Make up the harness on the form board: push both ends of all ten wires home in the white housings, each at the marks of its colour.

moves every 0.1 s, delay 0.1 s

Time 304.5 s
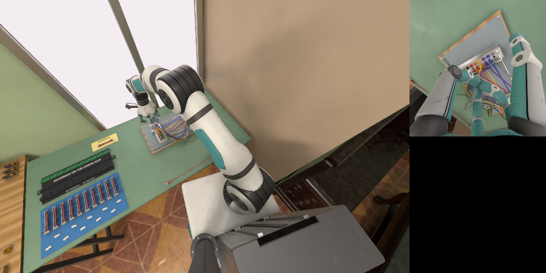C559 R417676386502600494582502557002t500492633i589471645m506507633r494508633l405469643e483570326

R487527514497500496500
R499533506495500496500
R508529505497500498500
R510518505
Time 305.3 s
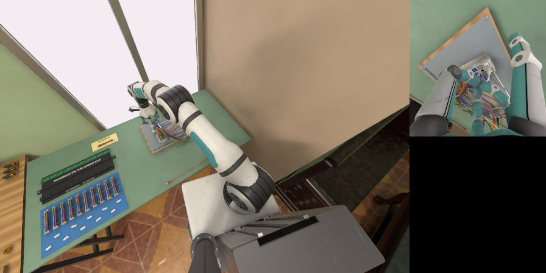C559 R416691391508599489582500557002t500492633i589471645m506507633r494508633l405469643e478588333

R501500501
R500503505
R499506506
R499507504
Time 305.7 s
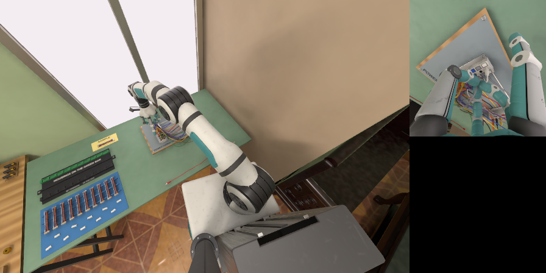C559 R416693393508599489582500557002t500492633i589471645m506507633r494508633l405469643e478591334

R501506500
R502504498
R502503497
hold
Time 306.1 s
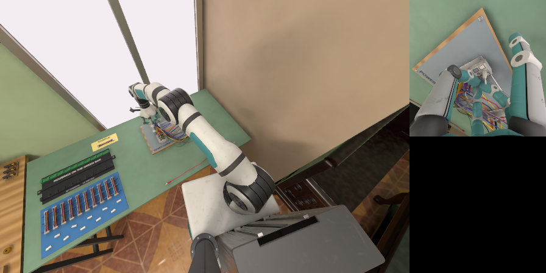C559 R416694393508599489582500557002t500492633i589471645m506507633r494508633l405469643e477592334

hold
hold
R501504498t500509493i501500499m494492493r506492493
R501506498t500515487i503499498m491488488r510488488l494498496
R502508498t500519481m488484482r513484483
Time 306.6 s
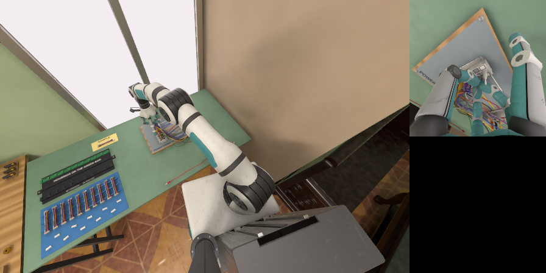C559 R416695393508599489582500557002t500492633i590471645m505508633r494508633l404469643e477592334

R502509498i501500500l496499497
R502511497i499501501
R502512497t500519481i498501501
R503513496
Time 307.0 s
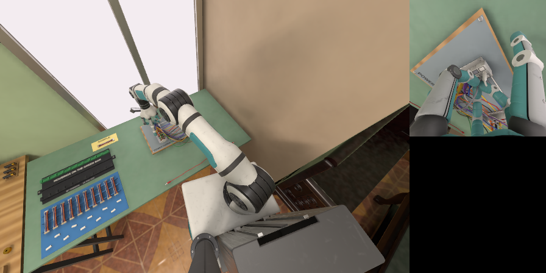C559 R415696394507599489582500557002t500492632i591471645m505508633r493507633l404469642e477593334

R503513496
R503512497
hold
hold
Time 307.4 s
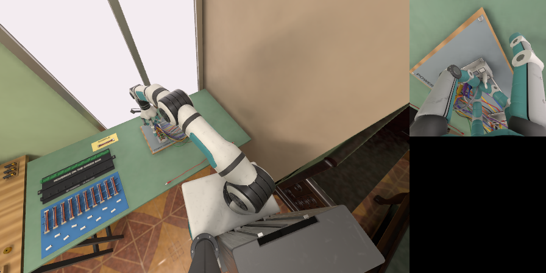C559 R415697394507599490582500557003t500492632i590471645m505508633r493508633l404469643e477593335

R503510497t500517483i502499499m490485484r512486484l495498496
R503509497t500508491i511496494m495493491r506493491l493497495
R503506497t500497498i516495490m502502498r500502498l488496491
R503504497t500493501i519494487m504505501r497505501l488496491
R502502497t500492502i512496491m504506502r497506502
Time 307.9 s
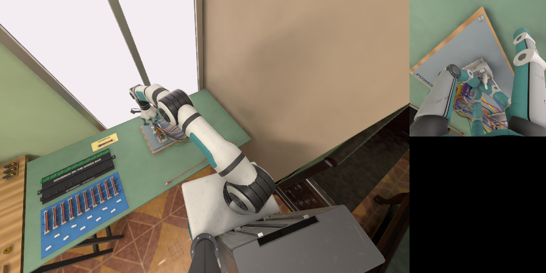C559 R416697393508599489582500557004t500490630i602467638m506508630r493508630l398467639e477593334

R502500498t500493503i508497493m504505502r497506503l495499496
Rt500498501i503499497m503504501r499502501l496499496
Rm502502501l496499496
Rm500499500l495498495
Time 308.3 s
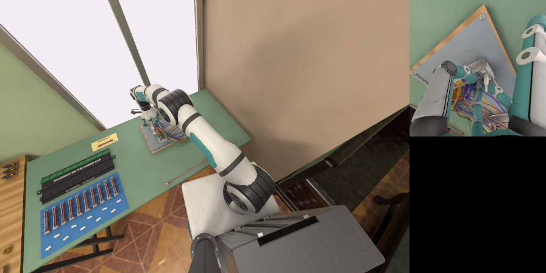C559 R416698392508599489582500557018t500483633i611464631m510515633r490513633l391465632e477593334

Rt500501500
R501489499501500501500
R501472499504500503500m499499500
R504457498507501505500
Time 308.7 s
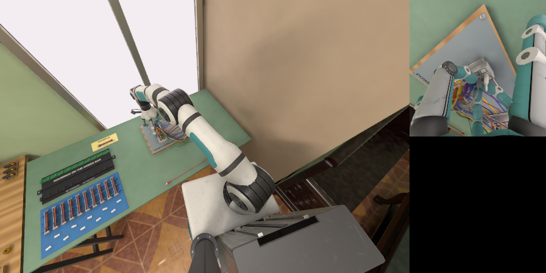C559 R416695392507599490582500557017t500484633i611464631m510514633r490513633l387463629e479587332

R509450496508503505500
R524459493506508504500
R546479488503516502500
R562494485501522500500
